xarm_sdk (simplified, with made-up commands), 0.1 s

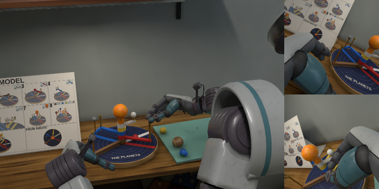R 569 311 145, -9 88 -47, 99 10 -1, 0, tips 22 46 152, 25 70 154, 9 54 91. L 418 533 103, 48 -63 -61, -82 -57 -5, 119, tips 21 14 152, 30 -130 154, 6 -130 155. Base. Camera -573 572 757, 90 -18 -40, -20 -98 -2
right.set_servo_cartesian([569.0, 311.5, 144.7, -179.2, -61.8, 95.1])
right.set_gripper_position(0)
right.move_thumb(21.9, 46.0, 151.9)
right.move_index(24.7, 70.1, 153.6)
right.move_middle(8.5, 54.5, 91.3)
left.set_servo_cartesian([418.0, 533.2, 103.0, -175.0, -52.3, -59.4])
left.set_gripper_position(850)
left.move_thumb(21.4, 13.7, 151.9)
left.move_index(29.9, -129.6, 153.6)
left.move_middle(5.8, -130.1, 154.5)
base.move(0.0, 0.0, 0.0)

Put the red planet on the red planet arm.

right.set_servo_cartesian([570.0, 311.3, 139.8, -179.1, -61.8, 95.0])
right.move_thumb(21.5, 46.1, 152.2)
right.move_index(24.3, 70.7, 153.7)
right.move_middle(8.5, 54.5, 89.6)
left.set_servo_cartesian([418.1, 533.4, 102.7, -175.0, -52.3, -59.4])
left.move_thumb(21.3, 13.5, 151.9)
left.move_middle(5.8, -130.3, 154.5)
